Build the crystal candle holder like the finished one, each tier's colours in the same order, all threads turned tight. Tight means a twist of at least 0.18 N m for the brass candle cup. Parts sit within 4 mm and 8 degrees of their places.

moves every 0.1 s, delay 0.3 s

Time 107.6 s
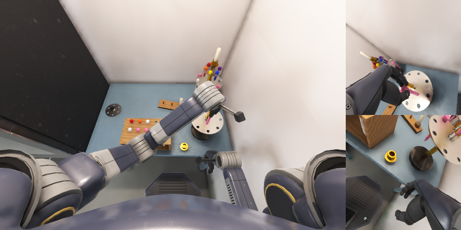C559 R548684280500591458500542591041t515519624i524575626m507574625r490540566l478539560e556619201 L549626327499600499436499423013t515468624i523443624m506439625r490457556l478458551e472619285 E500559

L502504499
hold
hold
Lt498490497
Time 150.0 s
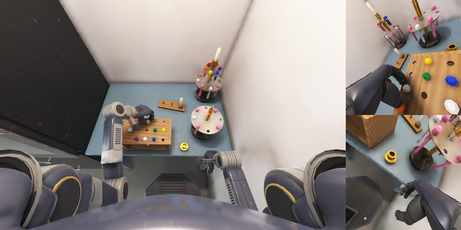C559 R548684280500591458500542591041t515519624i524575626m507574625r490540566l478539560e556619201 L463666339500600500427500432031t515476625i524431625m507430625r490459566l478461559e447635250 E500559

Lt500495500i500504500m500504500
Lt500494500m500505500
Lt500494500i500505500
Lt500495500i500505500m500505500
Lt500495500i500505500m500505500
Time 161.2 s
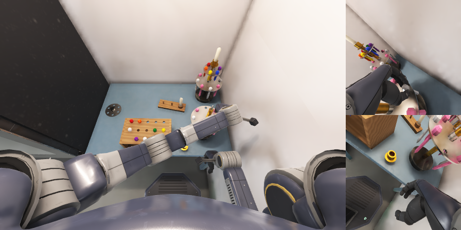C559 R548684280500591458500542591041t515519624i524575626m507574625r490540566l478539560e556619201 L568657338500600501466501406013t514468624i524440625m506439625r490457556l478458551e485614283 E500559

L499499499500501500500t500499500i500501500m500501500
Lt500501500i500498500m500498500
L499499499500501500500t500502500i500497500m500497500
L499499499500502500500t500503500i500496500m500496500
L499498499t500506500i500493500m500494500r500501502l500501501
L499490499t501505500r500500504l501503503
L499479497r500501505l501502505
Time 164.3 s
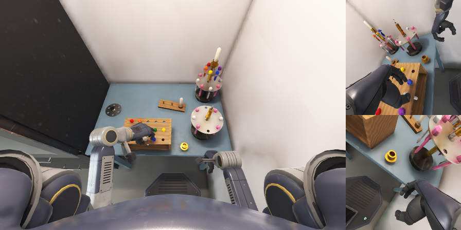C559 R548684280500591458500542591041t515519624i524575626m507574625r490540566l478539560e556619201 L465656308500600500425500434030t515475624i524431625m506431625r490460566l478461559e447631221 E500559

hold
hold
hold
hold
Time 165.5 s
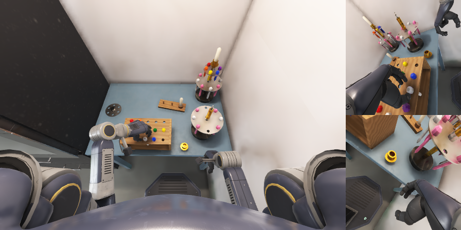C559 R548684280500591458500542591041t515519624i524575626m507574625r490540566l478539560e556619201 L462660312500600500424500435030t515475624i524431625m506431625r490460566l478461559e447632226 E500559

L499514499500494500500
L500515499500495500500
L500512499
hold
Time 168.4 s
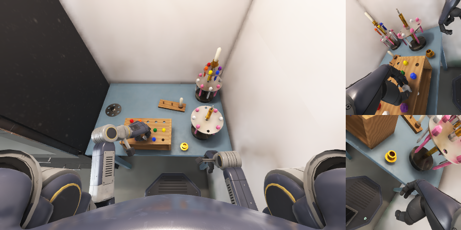C559 R548684280500591458500542591041t515519624i524575626m507574625r490540566l478539560e556619201 L463662312500600500428500430014t515468624i523440626m506439625r490459557l479459552e447631223 E500559

L500486499
L500481500t501489497i499505498m500506498r500498499
L500477500
L499473499i499506498r500499500
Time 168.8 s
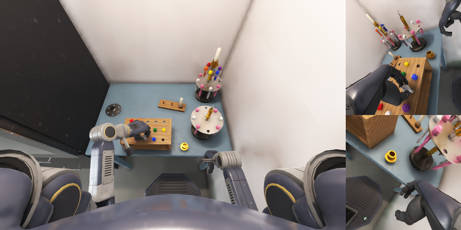C559 R548684280500591458500542591041t515519624i524575626m507574625r490540566l478539560e556619201 L463658312500600500428500430014t515468624i523440626m506439625r490458556l478458551e447632224 E500559

L500471499
L503470500
L509471500500502500500
L527474502500506500500
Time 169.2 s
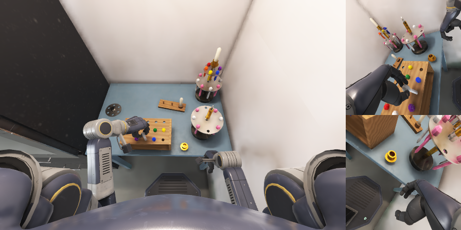C559 R548684280500591458500542591041t515519624i524575626m507574625r490540566l478539560e556619201 L462648312500600500429500430014t515468624i523440625m506439625r490457556l478458551e448633229 E500559

L546477504499510500500
L558482505499514500500
L563486505500517500500
L565489505500519500500
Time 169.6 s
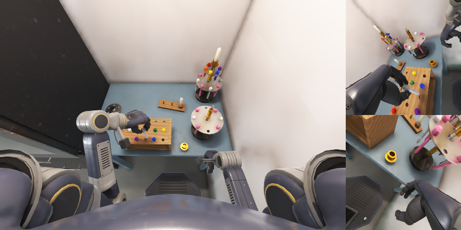C559 R548684280500591458500542591041t515519624i524575626m507574625r490540566l478539560e556619201 L468636313500600501426501433014t515468624i523440625m506439625r490457556l478458551e448635240 E500559

L566491505500520500500
L566493505500520499500
L565495505500520498500
L565497506501519499500
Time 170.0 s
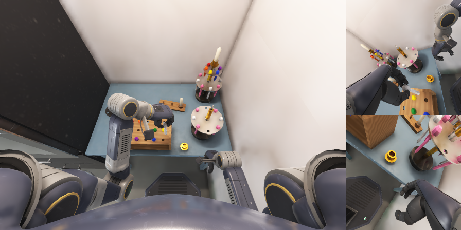C559 R548684280500591458500542591041t515519624i524575626m507574625r490540566l478539560e556619201 L495630315499600499412499453014t515468624i523440625m506439625r490457556l478458551e451634258 E500559

L564498506501518499500
L560500505500515498500
L552502505500511498500
L536506503501506499500
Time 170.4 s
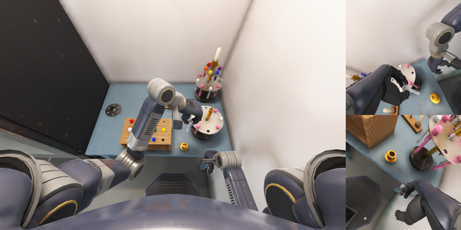C559 R548684280500591458500542591041t515519624i524575626m507574625r490540566l478539560e556619201 L523627318499600500402499481014t515468624i523440625m506439625r490457556l478458551e461628275 E500559

L520508501501503499500
L507506500
hold
hold
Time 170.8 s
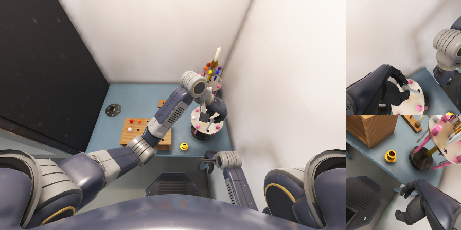C559 R548684280500591458500542591041t515519624i524575626m507574625r490540566l478539560e556619200 L545628320499600500400499498014t515468624i523440625m506439625r490457556l478458551e471621284 E500559

hold
hold
hold
hold
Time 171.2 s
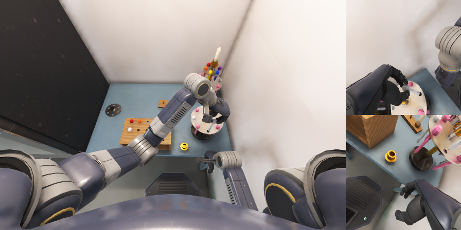C559 R548684280500591458500542591041t515519624i524575626m507574625r490540566l478539560e556619201 L548630320500600500400500499014t515468624i523440625m506439625r490457556l478458551e472621284 E500559

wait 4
L498504498501500499500
L497509498502500498500
L498514498
L499519499
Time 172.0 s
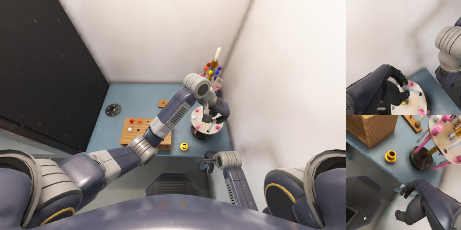C559 R548684280500591458500542591041t515519624i524575626m507574625r490540566l478539560e556619201 L548630321500600500400500499014t515468624i523440625m506439625r490457556l478458551e472621283 E500559

L499528499i500505499m499507497
L499537499
L500539499
L499535499
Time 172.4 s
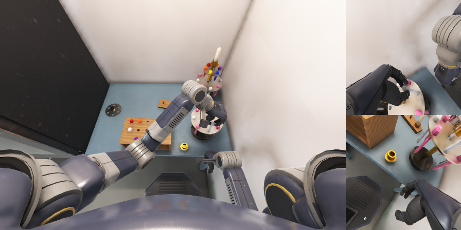C559 R548684280500591458500542591041t515519624i524575626m507574625r490540566l478539560e556619201 L547638320502600502400502499014t515468624i523440625m506439625r490457556l478458551e469623280 E500559

L499525499
L499515499
L499507499
L499502499
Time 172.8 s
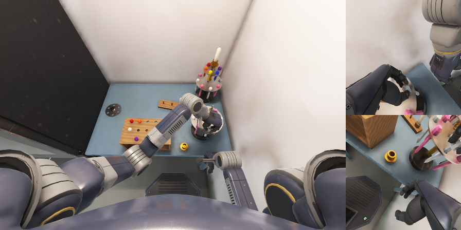C559 R548684280500591458500542591041t515519624i524575626m507574625r490540566l478539560e556619201 L547654320501600502400501499014t515468624i524440626m505440625r490457556l478458551e465627275 E500559

hold
hold
L500499499500499500500t500494499i499502499m500503499
Lt501500500i500501500m500501500
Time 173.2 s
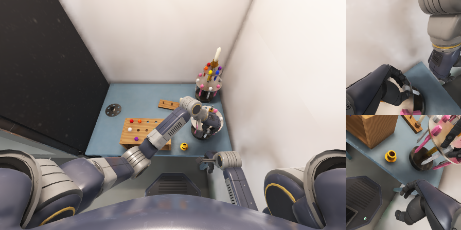C559 R548684280500591458500542591041t515519624i524575626m507574625r490540566l478539560e556619201 L547657320502600502400502499013t515468624i524440626m505440625r490457556l478458551e465628274 E500559

L499499499500499500500t500501500i500498500m500498500
L499499499500498500500t500502500i500497500m500497500
Lt500503500i500496500m500496500
L499498499t500506500i500492500m500494500r500501502l500501501
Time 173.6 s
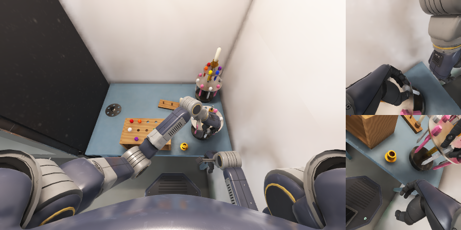C559 R548684280500591458500542591041t515519624i524575626m507574625r490540566l478539560e556619201 L547657320502600502400502498016t516470625i524440626m505439625r490457556l478458551e465628274 E500559

L499490499501499500500t500504500m500495500r500500504l501503503
L497481499m501496500r500501505l500501504
L485478499500498500500r500501503l500501503
L470481500499497500500r500503504l500499504
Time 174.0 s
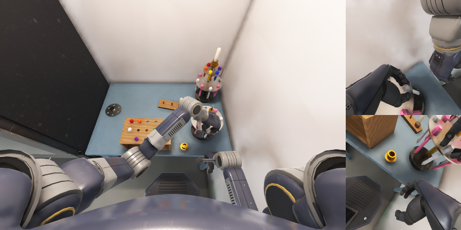C559 R548684280500591458500542591041t515519624i524575626m507574625r490540566l478539560e556619201 L547656320501600502400501497026t515474625i524433626m505433625r490458557l478459552e465628274 E500559

L452488501500494500500r500502504
L439494502500491500500
L434499503499489500500i499500500r500500502l500500501
L433502503499488500500r500500502
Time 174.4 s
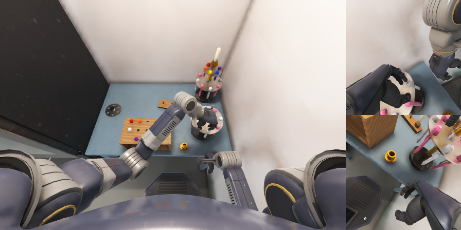C559 R548684280500591458500542591041t515519624i524575626m507574625r490540566l478539560e556619201 L538648321502600502400502492030t515475625i524430626m506431625r490460563l478460557e462629273 E500559

L433504503499488501500
L434505503499487501500l501501501
L434506504500486501500
L434507504500486501500
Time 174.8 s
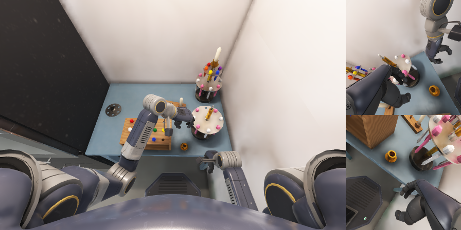C559 R548684280500591458500542591041t515519624i524575626m507574625r490540566l478539560e556619201 L510648322502600502403502475030t515475625i523430626m506431625r490460566l478460558e452633261 E500559

L434508503499486501500
L434509503499486501500l500500501
L434509504499487501500
L436510504500489501500
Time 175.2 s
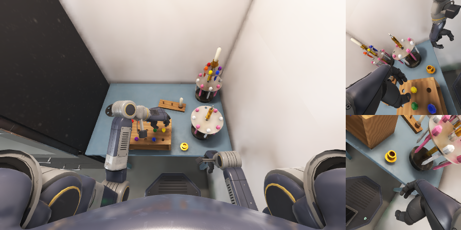C559 R548684280500591458500542591041t515519624i524575626m507574625r490540566l478539560e556619201 L481650324501600501410502456030t515475625i523430626m506431625r490460566l479461559e448635249 E500559

L440511504500491501500
L447512503500493501500
L462513501500495501500
L478512500
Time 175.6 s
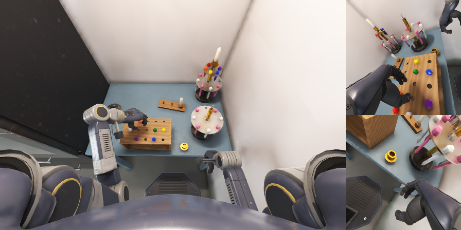C559 R548684280500591458500542591041t515519624i524575626m507574625r490540566l478539560e556619201 L453655326501600501420501440030t515475625i523430626m506431625r490460566l478461560e449635246 E500559

L491507500500499501500
hold
hold
hold
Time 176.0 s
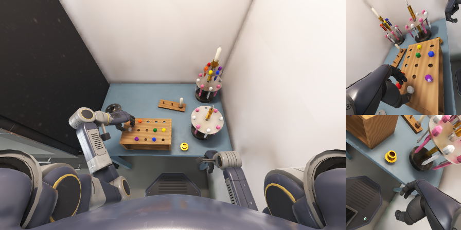C559 R548684280500591458500542591041t515519624i524575626m507574625r490540566l478539560e556619201 L439660326500600500424501435030t515475625i523430626m506431625r490460566l478461560e449635249 E500559

hold
hold
hold
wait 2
L501499499
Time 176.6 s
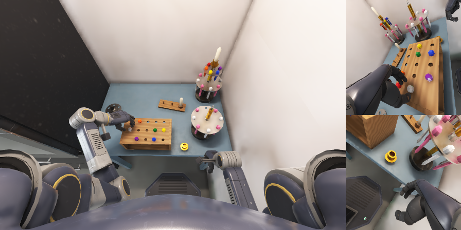C559 R548684280500591458500542591041t515519624i524575626m507574625r490540566l478539560e556619201 L439660326500600500424500435030t515475625i523430626m506431625r490460566l478461560e449635249 E500559

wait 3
L501508499
L502515499
L502515499
L501511499
L500506499
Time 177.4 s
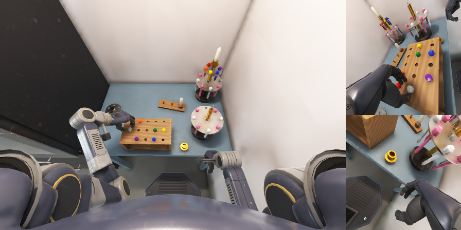C559 R548684280500591458500542591041t515519624i524575626m507574625r490540566l478539560e556619201 L439661326500600500424500435030t515475625i523430626m506431625r490460566l478461560e449635248 E500559

L500501499500499500500
hold
L500499499500500500500
Lt500495500i500505500m500504500
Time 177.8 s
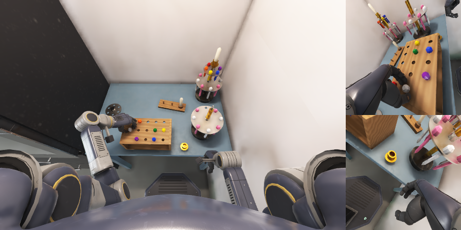C559 R548684280500591458500542591041t515519624i524575626m507574625r490540566l478539560e556619201 L439667326500600500424500435030t515475625i523430626m506431625r490460566l478461560e449635246 E500559

Lt500494500i500506500m500505500
Li500506500m500505500
Lt500495500i500506500m500505500
Lt500495500i500506500m500505500
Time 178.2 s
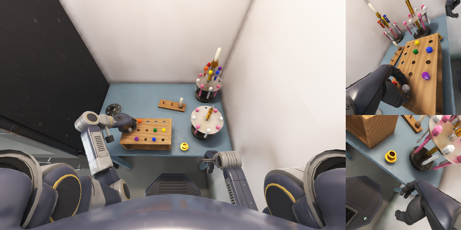C559 R548684280500591458500542591041t515519624i524575626m507574625r490540566l478539560e556619201 L439666326500600500424500435025t515473625i523433626m506433625r490460566l478461560e449635246 E500559

Lt499500500i500506500m500505500
Lt500497499i500503499m500502499
Lt501491497i500503498m500502498r500499498l500500498
Lt502485496i499504498m500503498r500500497
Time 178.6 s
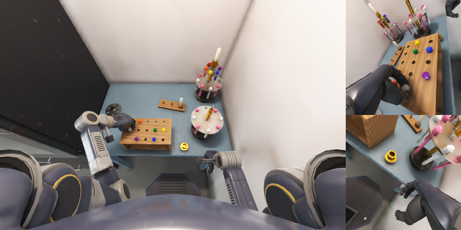C559 R548684280500591458500542591041t515519624i524575626m507574625r490540566l478539560e556619201 L439666326500600500424500435016t515469625i524439626m506438626r490460566l478461560e449635246 E500559

Li499505498m499505498r500500497l501500497
Li499506498r500500497
L500496499r500500497l501499498
L499493499r500500497l501499498
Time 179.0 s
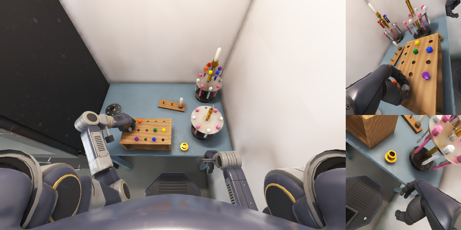C559 R548684280500591458500542591041t515519624i524575626m507574625r490540566l478539560e556619201 L439666326500600500424500435014t515468624i524440626m507438625r490460564l478460558e449635246 E500559

L499492499r500500497l500500498
L500492499r500500497l500500498
L500493499
L500494499r500499498l500499498
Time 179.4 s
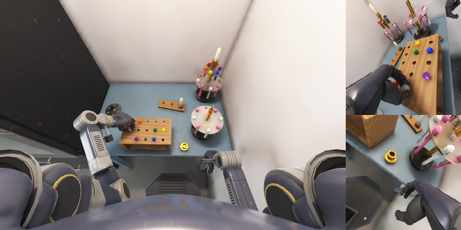C559 R548684280500591458500542591041t515519624i524575626m507574625r490540566l478539560e556619201 L439665326500600500424500435014t515467624i524440626m506438625r490460561l479460555e449635247 E500559

L500494499
L500494499
L500493500i498507498r500499499l500499498
L500492500
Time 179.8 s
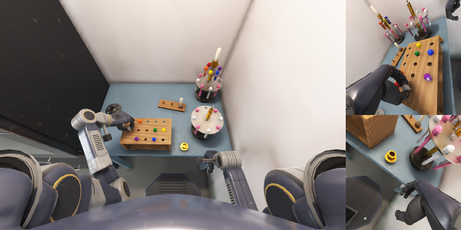C559 R548684280500591458500542591041t515519624i524575626m507574625r490540566l478539560e556619201 L439662326500600500424500435014t515467624i524440626m506438625r490460558l478459553e449635248 E500559

L501489499
L501485499t501489497r499499499
L500480499
L500476499
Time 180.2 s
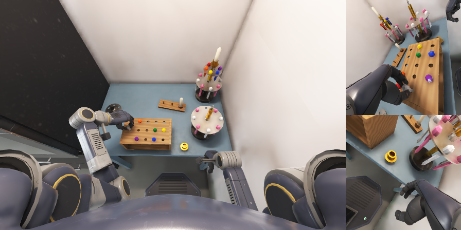C559 R548684280500591458500542591041t515519624i524575626m507574625r490540566l478539560e556619201 L439659326500600500424500435014t515467624i524440626m506438625r490459557l478458551e449635249 E500559

L500473499
L501471499
L503468500
L509466502e500496524
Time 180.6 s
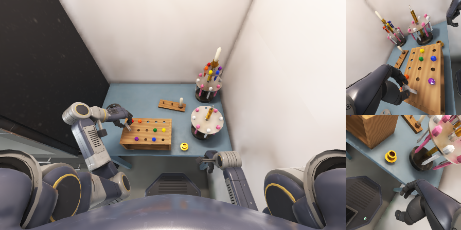C559 R548684280500591458500542591041t515519624i524575626m507574625r490540566l478539560e556619201 L439650326500600500424500435014t515468624i523440626m506438625r490458556l478458550e448635252 E500559

L527466507
L546469512
L556475515
L561481516
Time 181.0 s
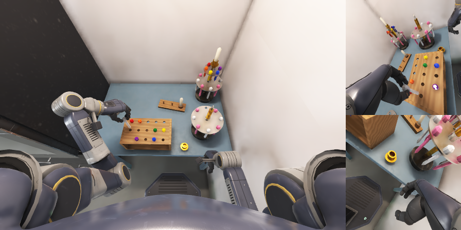C559 R548684280500591458500542591041t515519624i524575626m507574625r490540566l478539560e556619201 L442636327500600500425500434014t515468624i523440626m506438625r490458556l478458550e447634261 E500559

L563486517500501499500
L563490517
L563492517
L563493517
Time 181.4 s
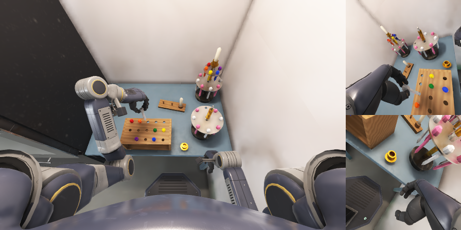C559 R548684280500591458500542591041t515519624i524575626m507574625r490540566l478539560e556619201 L467626334499600500424500435014t515468624i523440626m506438625r490458556l478458550e450631269 E500559

L563495518
L563497518
L563499518
L563500518t500488497m501505498r500499500
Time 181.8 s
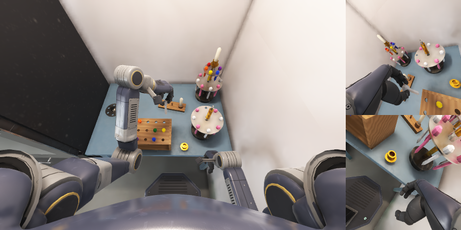C559 R548684280500591458500542591041t515519624i524575626m507574625r490540566l478539560e556619201 L495623342500600500424499435014t515468624i523440626m506438625r490458556l478458550e457628277 E500559

L563502518
L562505518
L558508517e529479511
L551511515
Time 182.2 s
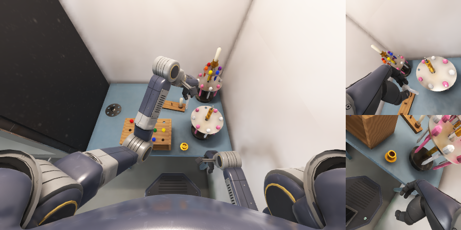C559 R548684280500591458500542591041t515519624i524575626m507574625r490540566l478539560e556619200 L523622350500600500424499435014t515468625i523440626m506438625r490457556l478458550e467621286 E500559

L535515510
L517516506
L505510503
hold
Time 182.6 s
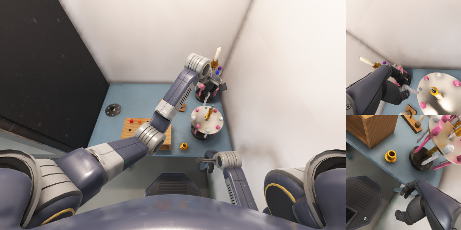C559 R548684279500591458500542591041t515519624i524575626m507574625r490540566l478539560e556619200 L547626357499600500424499435014t515468625i523440626m507438625r490457556l478458550e479611291 E500559

hold
hold
hold
Lt502488496
